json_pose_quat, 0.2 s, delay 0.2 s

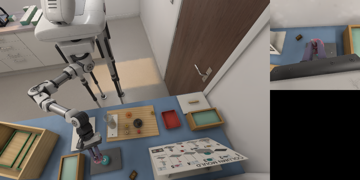R 887 83 204, 71 17 -69, 23 -97 0, 14. Base. Camera 984 314 932, -55 3 -83, 15 99 -5
{"arm": {"position": [0.887, 0.083, 0.204], "rotation": [0.047, -0.912, -0.108, -0.392], "gripper": 0.014}, "base": [0.000, 0.000, 0.000]}

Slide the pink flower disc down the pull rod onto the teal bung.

{"arm": {"position": [0.886, 0.084, 0.132], "gripper": 0.000}}
